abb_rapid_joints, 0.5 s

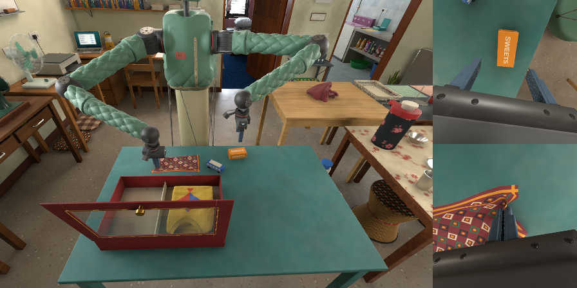R joints 71 44 -96 107 -109 75 -113, 699 -159 14, 0 2 -100, -1 -100 -2, 2. L joints 104 59 -122 124 84 -69 -26, 624 286 160, 0 0 -100, -100 0 0, 80. Torso joints 728. Base. Camera 1502 96 813, -77 6 -63, 5 100 3
T_ROB_R: MoveAbsJ [71.3,43.6,-96.1,106.6,-108.7,75.1,-113.5], vmax, fine, tool0;
T_ROB_R: g_MoveTo 1.7;
T_ROB_L: MoveAbsJ [104.1,58.5,-122.1,123.5,84.4,-69.0,-26.1], vmax, fine, tool0;
T_ROB_L: g_MoveTo 80.2;
Set_torso [727.7];
Set_base [0.0,0.0,0.0];

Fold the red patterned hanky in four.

T_ROB_R: MoveAbsJ [72.1,44.9,-94.6,108.4,-107.0,74.7,-113.8], vmax, fine, tool0;
T_ROB_R: g_MoveTo 1.9;
T_ROB_L: MoveAbsJ [104.1,58.6,-122.1,123.6,84.3,-69.0,-26.0], vmax, fine, tool0;
Set_base [0.0,-0.1,0.0];
